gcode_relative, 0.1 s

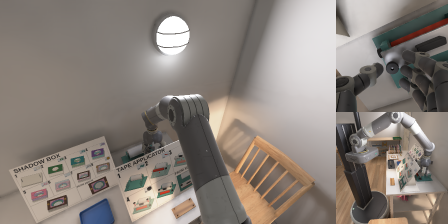R 659 233 99, 0 0 -100, -3 100 0, 32, tips 0 -29 176, 30 26 178, 0 26 178, -30 26 178. Base. Camera 25 155 938, 77 -1 -64, -1 -100 0

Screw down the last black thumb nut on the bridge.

G91 G1 X0.7 Y-0.5 Z-1.4 A0.0 B0.0 C12.3 S31.8
